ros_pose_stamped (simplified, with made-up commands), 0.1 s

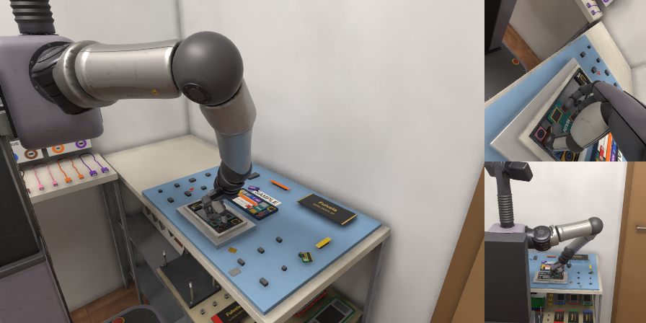R 308 -207 34, 0 -10 -100, 0 100 -10, 19, tips 15 17 91, 14 59 92, 5 38 53, -9 36 47. Base. Camera -28 -756 486, 56 72 -40, 78 -62 -2
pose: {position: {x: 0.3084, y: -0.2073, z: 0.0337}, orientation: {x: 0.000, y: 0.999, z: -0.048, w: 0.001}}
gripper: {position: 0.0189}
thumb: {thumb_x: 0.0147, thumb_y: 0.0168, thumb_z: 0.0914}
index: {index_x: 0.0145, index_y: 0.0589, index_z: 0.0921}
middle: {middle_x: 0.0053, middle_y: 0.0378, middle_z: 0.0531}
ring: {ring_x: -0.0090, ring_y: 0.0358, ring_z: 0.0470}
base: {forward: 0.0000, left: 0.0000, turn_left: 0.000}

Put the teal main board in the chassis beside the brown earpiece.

pose: {position: {x: 0.3085, y: -0.2071, z: 0.0334}, orientation: {x: 0.000, y: 0.999, z: -0.048, w: 0.002}}
gripper: {position: 0.0182}
thumb: {thumb_x: 0.0148, thumb_y: 0.0158, thumb_z: 0.0914}
index: {index_x: 0.0145, index_y: 0.0599, index_z: 0.0921}
ring: {ring_x: -0.0090, ring_y: 0.0358, ring_z: 0.0469}
base: {forward: -0.0001, left: 0.0000, turn_left: 0.000}
